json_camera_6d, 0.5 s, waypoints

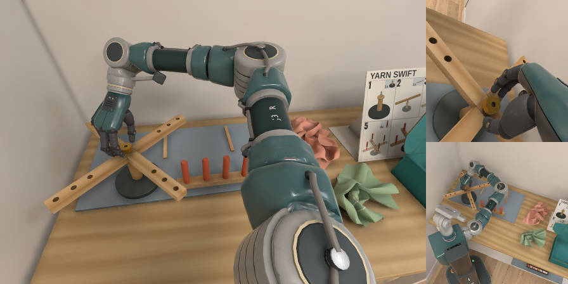R -235 8 561, -2 73 69, -33 64 -69, 41, tips 15 19 125, 24 75 125, 6 75 126, -10 40 66, -21 39 60. Base. Head -58 43. Camera 554, 0 -73 -69
{"arm": {"position": [-0.235, 0.008, 0.561], "rotation": [0.943, 0.239, -0.232, -0.332, 0.643, -0.690], "gripper": 0.041, "thumb": [0.015, 0.019, 0.125], "index": [0.024, 0.075, 0.125], "middle": [0.006, 0.075, 0.126], "ring": [-0.010, 0.040, 0.066], "little": [-0.021, 0.039, 0.060]}, "base": [0.000, 0.000, 0.000], "head": [-1.013, 0.752]}

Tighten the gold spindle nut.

{"arm": {"position": [-0.234, 0.009, 0.562], "rotation": [0.766, -0.437, 0.472, 0.643, 0.531, -0.552], "gripper": 0.040, "thumb": [0.015, 0.018, 0.125], "index": [0.023, 0.074, 0.125], "middle": [0.006, 0.075, 0.126], "ring": [-0.010, 0.040, 0.066], "little": [-0.021, 0.039, 0.060]}, "base": [0.000, 0.000, 0.000], "head": [-1.013, 0.752]}
